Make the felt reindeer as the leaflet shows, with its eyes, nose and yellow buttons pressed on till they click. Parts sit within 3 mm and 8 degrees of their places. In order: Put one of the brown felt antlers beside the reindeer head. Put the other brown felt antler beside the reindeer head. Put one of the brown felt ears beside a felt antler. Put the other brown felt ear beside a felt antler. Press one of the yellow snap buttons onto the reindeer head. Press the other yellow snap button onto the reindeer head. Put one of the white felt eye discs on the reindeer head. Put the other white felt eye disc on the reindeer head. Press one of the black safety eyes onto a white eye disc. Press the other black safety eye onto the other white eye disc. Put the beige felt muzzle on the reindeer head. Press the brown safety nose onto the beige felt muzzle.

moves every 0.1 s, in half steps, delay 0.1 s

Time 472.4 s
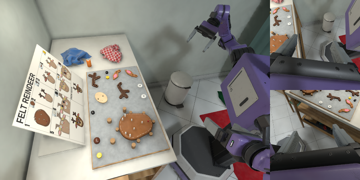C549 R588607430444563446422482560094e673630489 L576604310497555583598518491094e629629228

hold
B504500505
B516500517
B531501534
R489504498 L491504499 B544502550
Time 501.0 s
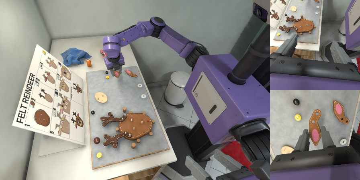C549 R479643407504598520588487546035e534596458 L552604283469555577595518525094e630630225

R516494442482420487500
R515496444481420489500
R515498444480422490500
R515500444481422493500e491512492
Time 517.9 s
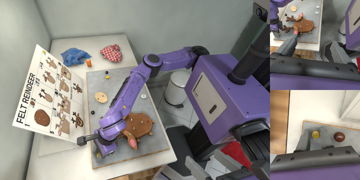C549 R469658297468592478443500582030e523607384 L552604283469555577595518525094e630630225

R500500500500500500496
hold
R502500501500500500496
hold
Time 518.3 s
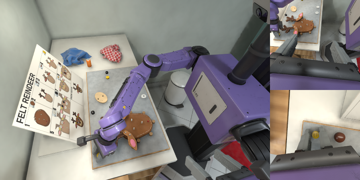C549 R469658297468592478443500582026e523607384 L552604283469555577595518525094e630630225

R500500500500500500496
hold
hold
hold
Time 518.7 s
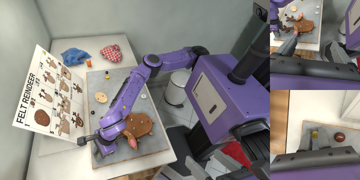C549 R469658297468592478443500582021e523607384 L552604283469555577595518525094e630630225

R502476504500500500490
R508450507500500500490
R530426520500500500490
R554420538500498500500
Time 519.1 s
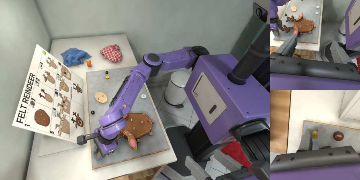C549 R469654297468592478443500582020e523605385 L552604283469555577595518525094e630630225

R584436558500496500500
R602462571501494498500
R609488575501494498500
R603504569502494497500e488498586
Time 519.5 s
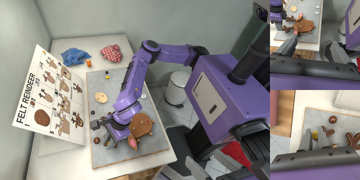C549 R482643306467592477442500581020e520597400 L552604283469555577595518525094e630630225

R580518553e492506560
R553526537502496497500
R528522519
hold
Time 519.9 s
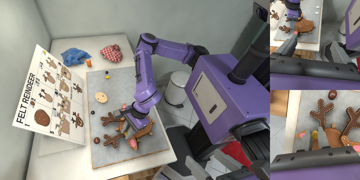C549 R498645315469592476439500579020e518596413 L552604284469555577595518525094e630629225

hold
hold
hold
R502502501
R503502499
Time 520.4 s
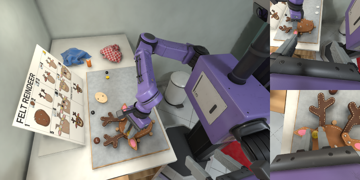C549 R499646316470592476439500579020e518597414 L552604283469555577595518525094e630629225

R503506499
R503510499
R500512500
R500512500
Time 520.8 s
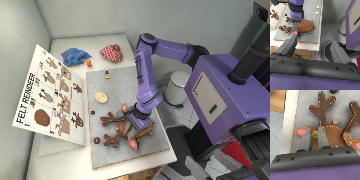C549 R500647316470592476439500579020e518597413 L552604283469555577595518525094e630629225

R500512500
R500512500
R500514500
R500518500
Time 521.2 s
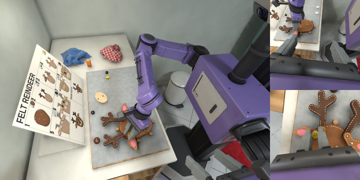C549 R500649316469592476439500579020e518598414 L552604284469555577595518525094e630629225

R500522500
R500526500
R500528500
R498502499501500498500
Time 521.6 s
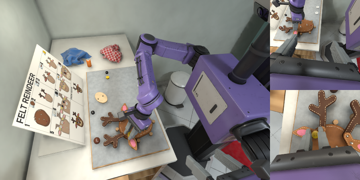C549 R500649316468592476438500579020e518598414 L553604284469555577595518525094e630629225

hold
hold
hold
hold
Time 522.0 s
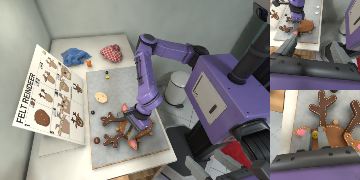C549 R500649316469592476438500579020e518598414 L552604284469555577595518525094e630630225

hold
R500502500501500498510
R500502500501502498507
hold
R500502500500500500500
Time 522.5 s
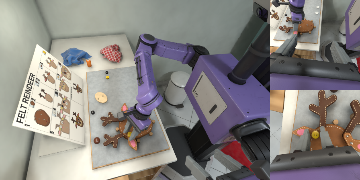C549 R500649316470592476439500579028e518598413 L552604283469555577595518525094e630629225

R500490500
R500466500
R489456522500504500500
R474464562501512498500
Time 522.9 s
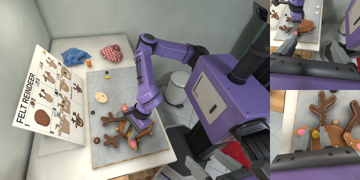C549 R500647316470592476439500579027e518597413 L552604283469555577595518525094e630629225

R459484599502520497500
R450500622500524496500
R447508629501524494503
R448512632503526495500
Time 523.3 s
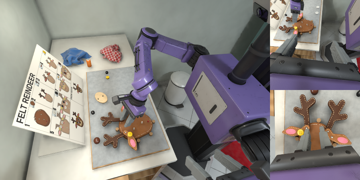C549 R494642331469593480447501585027e520595426 L552604283469555577595518525094e630629225

R448514632503526495500
R446514631502526497500
R445512633502526497500
R445512633504526498500
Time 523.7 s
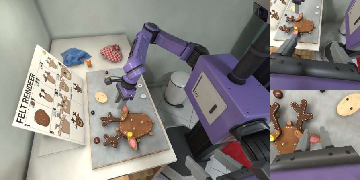C549 R485645355469594485461502592030e525597444 L552604283469555577595518525094e630629225

R446512631504526498503
R446514631503526499500e541520567
R446514631501526498500e543522564
R447514634501526498500e543520556
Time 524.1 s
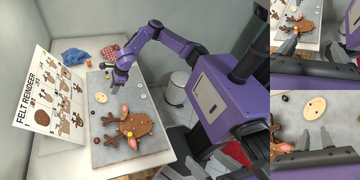C549 R475647379468594491477501597033e533600458 L552604283469555577595518525094e630629225

R448514628503526499500e539516547
R452518618503524499500
R460522600503520499500
R470526573502516501500
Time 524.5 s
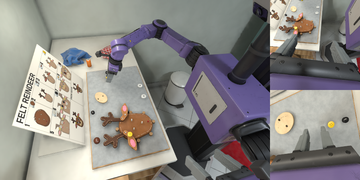C549 R467649403468595497492501600033e540603467 L552604284469555577595518525094e630629225

R482522545
hold
hold
hold
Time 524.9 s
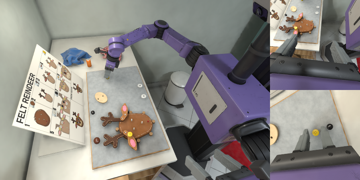C549 R463653414468595500499500600033e543605470 L552604284469555577595518525094e630629225

R499512497
R498522496500500500497
R498526496
R498520499
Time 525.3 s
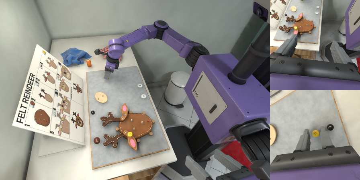C549 R462656413468595500499500600030e543605470 L552604284469555577595518525094e630629225

R500512500
hold
hold
R500500500500500500496
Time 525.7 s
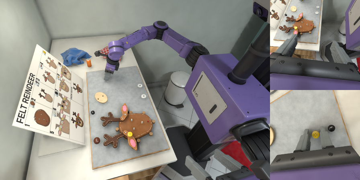C549 R462658413468595500499500600030e542606470 L552604284469555577595518525094e630629225

hold
hold
R500500500500500500496
hold
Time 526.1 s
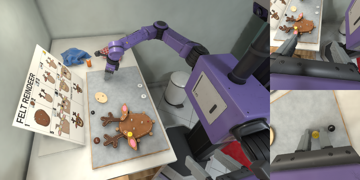C549 R462658413468595500499500600022e542606470 L552604284469555577595518525094e630629225

R500500500500500500496
hold
R500500500500500500496
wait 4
R502476497500500500490
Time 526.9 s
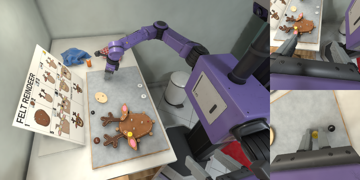C549 R462658413468595500499500600021e542606470 L552604283469555577595518525094e630629225

R506450490500498500500
R517428464500490500500
R529422436501482498500
R542438404501476498500
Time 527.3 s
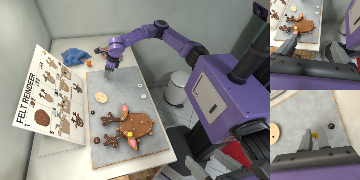C549 R463651411467595499497500600020e542604469 L552604284469555577595518525094e630629225

R552460384501470498500
R559482372499468497500
R561492369499466497500e460490450
R562498367499466497500e456494441
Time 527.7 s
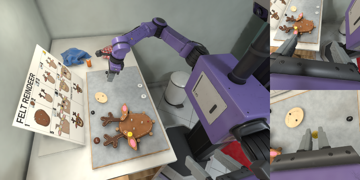C549 R472642391469595495480499598020e537598463 L552604283469555577595518525094e630629225

R560502366498464499500
R560502366497464501500
R561502369497466501500
R557504375497468501500
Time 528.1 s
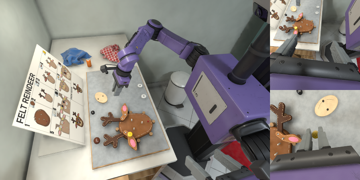C549 R482642366472595488459499591020e528597451 L552604283469555577595518525094e630629225

R552510387499470502500
R539518412497476501500
R526524441497484501500
R511518470497492501500
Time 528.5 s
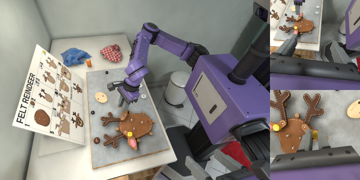C549 R491644345474595483443499582020e522596437 L552604283469555577595518525094e630629225

hold
R501502498
hold
hold
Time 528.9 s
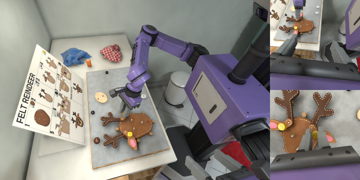C549 R493646341474595481440500580020e521597435 L552604283469555577595518525094e630629225

hold
R501502503
R502504504
R502506504
R502508501
R500510500
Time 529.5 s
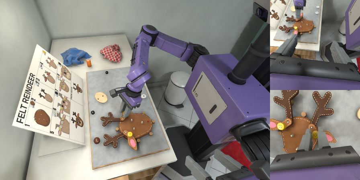C549 R493647342474595481440500580020e521597435 L552604283469555577595518525094e630629225

R500512500
R500512500
R500512500
R500514500
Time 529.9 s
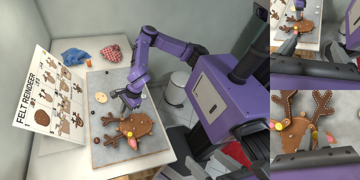C549 R493648342474595481440500580020e521598435 L552604283469555577595518525094e630629225

R500518500
R500520500
R500526500
R500528500
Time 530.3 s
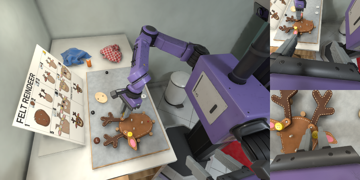C549 R493649342473594480440500580020e521598435 L553604284469555577595518525094e630629225

R498502499500500500500
R498502499501500498500
hold
hold
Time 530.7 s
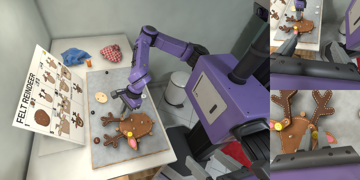C549 R493649342473594481440499580020e521598435 L552604283469555577595518525094e630630225

hold
hold
R500502500501500498510
R500502500501500498507
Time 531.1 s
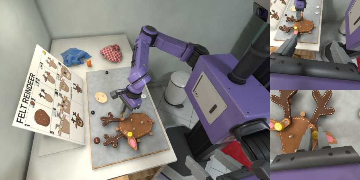C549 R493649342473594481440499580020e521598435 L552604284469555577595518525094e630629225

hold
hold
R500498500
R500480500
R502464504498498499503
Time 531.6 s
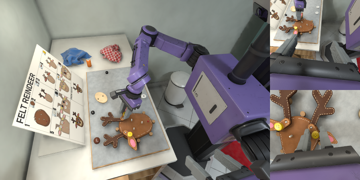C549 R493649342474595481440499580027e521598435 L552604283469555577595518525094e630629225

R520464529498492499500
R539478559500484500505
R554498584500478500500
R563512597501472498504
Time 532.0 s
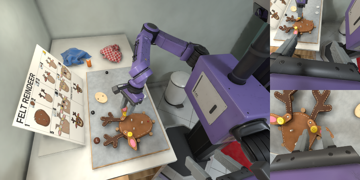C549 R496644346475595480436500577035e523596440 L552604283469555577595518525094e630629225

R569524603501470498500
R570528601501472498504
R567530594501474498500
R559530585499476497500
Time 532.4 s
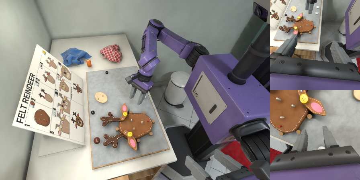C549 R509647364479595475424500565043e534600460 L552604283469555577595518525094e630629225

R543532564499482497500
R528530543501488498500
R515522521
R506510509
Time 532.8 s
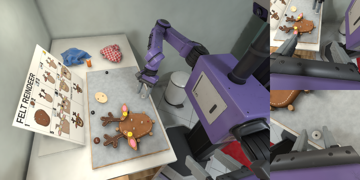C549 R517652376482594472417501555043e546605473 L552604284469555577595518525094e630629225

hold
hold
R494500522500496500500
R488500547500494500500
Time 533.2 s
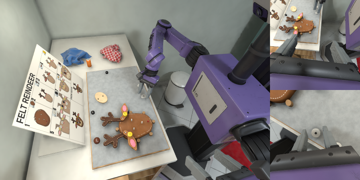C549 R518653377483595473416500554043e547605473 L552604283469555577595518525094e630629225

R480500575500490500500
R478500587500490500500
R479500581501490498500
R485500563501492498500
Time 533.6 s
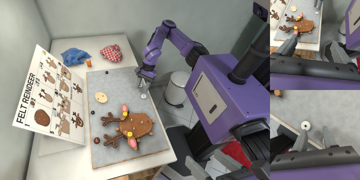C549 R516653388484595472413500550043e559608480 L552604284469555577595518525094e630629225

R492500537
hold
hold
hold
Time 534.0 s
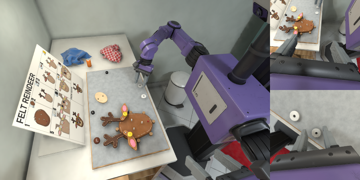C549 R514653397486595472412501547043e566611483 L552604284469555577595518525094e630629225

R497512501499500502500
R497524501501502503496
R499528502
R500522500
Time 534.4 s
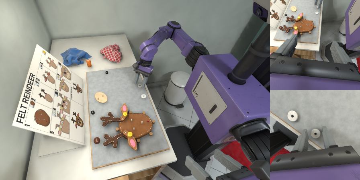C549 R513656397485595472412500547039e566611483 L552604284469555577595518525094e630629225

R500512500
hold
hold
R500500500500500500496
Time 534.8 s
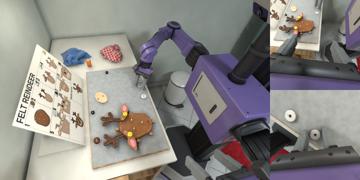C549 R513658397485595472412500548039e566611483 L552604283469555577595518525094e630629225

hold
R500500500500500500496
hold
R500500500499500502496
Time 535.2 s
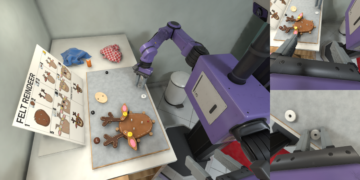C549 R513658397485595472412500548031e566611483 L552604283469555577595518525094e630629225

hold
R500500500500500500496
hold
hold
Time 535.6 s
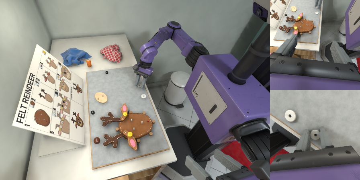C549 R513658397484595472412499548029e567611483 L552604284469555577595518525094e630629225

hold
R499478497500500500490
R500454488
R498436461
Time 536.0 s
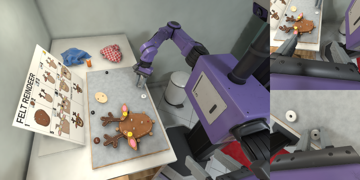C549 R513656397484595472412500548029e566611483 L552604284469555577595518525094e630629225

R493434430500502500500
R489448398500504500500e395460441
R487466378
R488486366498504499500
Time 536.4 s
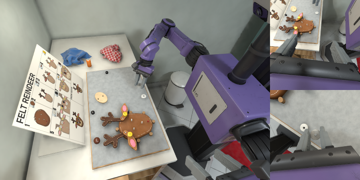C549 R512645383484595473413499549029e554605477 L552604284469555577595518525094e630629225

R487494363497504501500
R487498363497506501500
R487500363
R487502363499506502500
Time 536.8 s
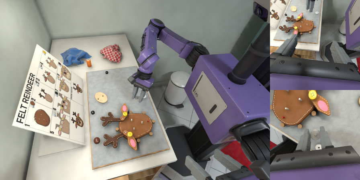C549 R509644359484595473414500552029e533599459 L552604284469555577595518525094e630629225

R486504365e444490373
R486506372499504502500e456502380
R488510385497504501500e469506390
R490518412
